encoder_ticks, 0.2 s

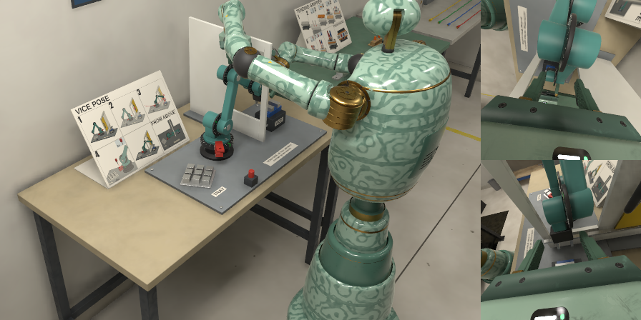R joints 60 27 -50 64 -98 89 -101, 555 -86 1033, -6 85 -53, 100 6 0, 70. L joints 105 14 -86 59 140 -110 -5, 574 61 1197, 2 -23 -97, 100 6 0, 56. Torso joints 406. Base. Camera -553 1464 2013, 51 -65 -57, -77 -63 4
2725,2352,1480,2777,930,3061,903,70,3238,2210,1065,2716,3637,801,1987,56,406,0,0,2048

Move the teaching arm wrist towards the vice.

2710,2323,1479,2765,925,3033,906,70,3263,2295,1057,2899,3655,819,2077,56,406,0,0,2048
